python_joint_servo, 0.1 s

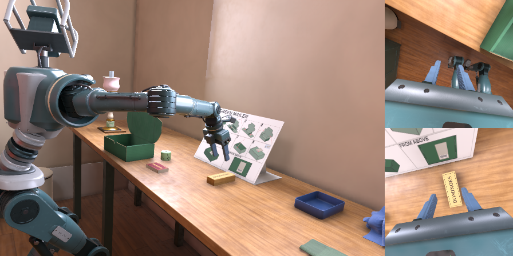R joints 110 71 -118 85 -92 62 -155, 536 -489 894, 37 -7 -93, -18 -98 1, 60. L joints 63 69 -51 126 90 -106 54, 353 290 928, 0 0 -100, -1 -100 0, 40. Torso joints 321. Base. Camera -419 -1155 1226, 74 65 -19, 67 -74 8
right.servo_j([1.920, 1.239, -2.056, 1.485, -1.613, 1.077, -2.704])
right.gripper.move(0.060)
left.servo_j([1.105, 1.200, -0.895, 2.200, 1.579, -1.858, 0.940])
left.gripper.move(0.040)
torso.move(0.321)
base.move(0.000, 0.000, 0.000)

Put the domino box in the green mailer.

right.servo_j([1.921, 1.239, -2.056, 1.487, -1.615, 1.078, -2.701])
left.servo_j([1.104, 1.203, -0.895, 2.200, 1.579, -1.856, 0.937])
base.move(0.001, -0.011, 0.003)
